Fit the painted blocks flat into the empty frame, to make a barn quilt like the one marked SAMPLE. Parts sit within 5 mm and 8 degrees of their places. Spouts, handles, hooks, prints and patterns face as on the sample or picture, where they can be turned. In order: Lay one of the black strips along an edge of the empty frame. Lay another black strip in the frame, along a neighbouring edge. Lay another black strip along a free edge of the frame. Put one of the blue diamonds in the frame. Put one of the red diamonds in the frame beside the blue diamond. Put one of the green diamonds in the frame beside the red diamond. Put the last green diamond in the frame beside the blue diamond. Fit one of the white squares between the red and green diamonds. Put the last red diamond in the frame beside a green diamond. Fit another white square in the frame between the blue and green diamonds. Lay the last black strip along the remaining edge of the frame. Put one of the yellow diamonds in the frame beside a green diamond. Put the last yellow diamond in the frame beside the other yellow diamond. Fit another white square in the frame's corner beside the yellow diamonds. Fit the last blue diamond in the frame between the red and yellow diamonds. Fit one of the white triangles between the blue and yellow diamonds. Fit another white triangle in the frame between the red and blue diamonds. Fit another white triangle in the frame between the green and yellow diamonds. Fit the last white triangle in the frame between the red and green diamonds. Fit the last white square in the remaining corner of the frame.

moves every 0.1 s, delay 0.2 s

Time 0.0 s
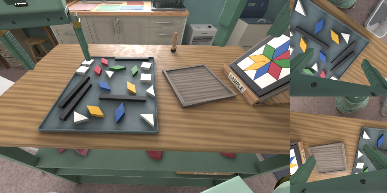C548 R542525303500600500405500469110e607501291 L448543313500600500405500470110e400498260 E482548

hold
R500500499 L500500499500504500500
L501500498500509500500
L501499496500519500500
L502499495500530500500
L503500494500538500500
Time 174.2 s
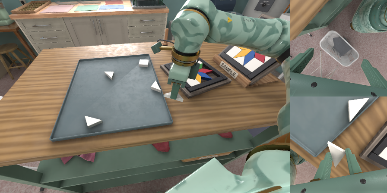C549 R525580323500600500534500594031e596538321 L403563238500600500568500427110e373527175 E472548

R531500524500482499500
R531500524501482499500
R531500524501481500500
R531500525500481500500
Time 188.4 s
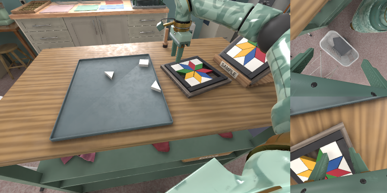C549 R533581381500600500478500598047e581533329 L403563238500600500568500427110e373527175 E472548

R451499490501519500500
R451499490500520500500e463506507
R451499490500520501500
R451500489501519501500
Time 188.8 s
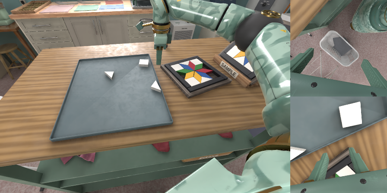C549 R510581376501600500509500600047e568533333 L403563238500600500568500427110e373527175 E472548

R451500489501519500500
R451500489501519500500
R451500490501519501500
R451501490501519501500
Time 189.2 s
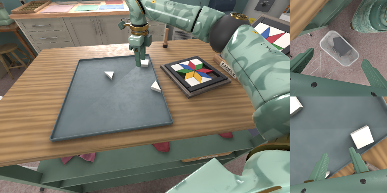C549 R490581372500600500536500593047e551535334 L403563238500600500568500427110e373527175 E472548

R451503490500519500500
R456504491501517500500
R464505492501514501500
R475505494501510501500
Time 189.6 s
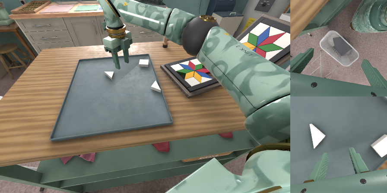C549 R472582368500600500558500582047e531536331 L403563238500600500568500427110e373527175 E472548

R486505497
R494503499500502500500
hold
hold
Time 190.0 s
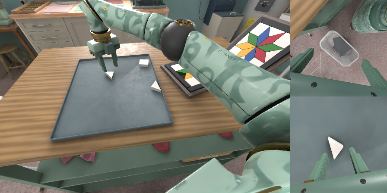C549 R458584365500600500572500570047e519537327 L403563238500600500568500427110e373527175 E472548

hold
hold
R500502500
R500505500
R499509499
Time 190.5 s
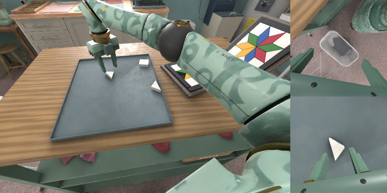C549 R457585365500600500572500569047e518537326 L403563238500600500568500427110e373527175 E472548

R500510499501501500500
R500510500
R500509500
R500507500
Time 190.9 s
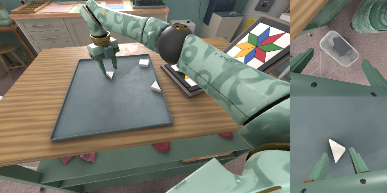C549 R457587365500600500573500569047e518539326 L403563238500600500568500427110e373527175 E472548

R500504499
R501502500
hold
hold
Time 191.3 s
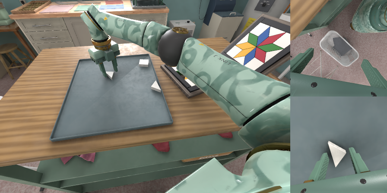C549 R457591365500600500573499568047e518541327 L403563238500600500568500427110e373527175 E472548

R500499499500500500460
R500499499500500500460
R500499499500500500460
R500499500500500500490
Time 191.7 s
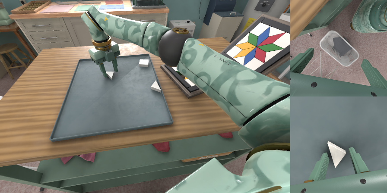C549 R457591365500600500573499568045e518541327 L403563238500600500568500427110e373527175 E472548

R500499500500500501490
R501500500500500501490
R501500499
hold
hold
